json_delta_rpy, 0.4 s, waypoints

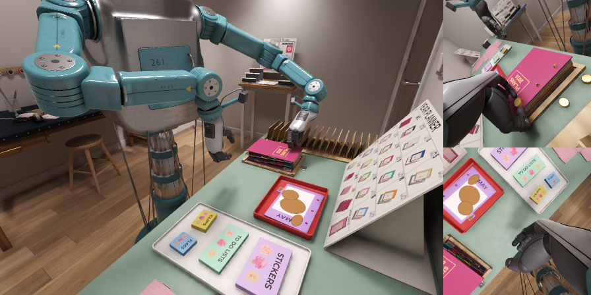R 389 3 132, -15 77 -62, 12 -61 -79, 30, tips 15 24 125, 21 70 126, 4 69 126. L 465 291 53, 0 1 -100, -7 100 1, 15, tips 18 -25 107, 17 -68 108, 6 -44 65. Base. Camera 794 -447 427, -63 64 -44, 72 69 -2

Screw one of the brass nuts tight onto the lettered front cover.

{"right": {"position": {"x": -1.0, "y": 0.2, "z": -0.6}, "thumb": {"thumb_x": 0.1, "thumb_y": -0.1, "thumb_z": 0.0}, "index": {"index_x": 0.0, "index_y": -0.5, "index_z": -1.0}, "middle": {"middle_x": 0.0, "middle_y": -0.6, "middle_z": -1.0}}, "left": {"position": {"x": -1.4, "y": 1.4, "z": 0.0}, "rotation": {"roll": -0.2, "pitch": 0.0, "yaw": 36.7}, "grip": 0.17, "thumb": {"thumb_x": -1.0, "thumb_y": 0.3, "thumb_z": 0.2}, "index": {"index_x": -0.3, "index_y": -1.5, "index_z": 0.0}, "middle": {"middle_x": 0.0, "middle_y": 0.6, "middle_z": 7.8}}, "base": {"forward": -0.2, "left": 0.3, "turn_left": 0.0}}
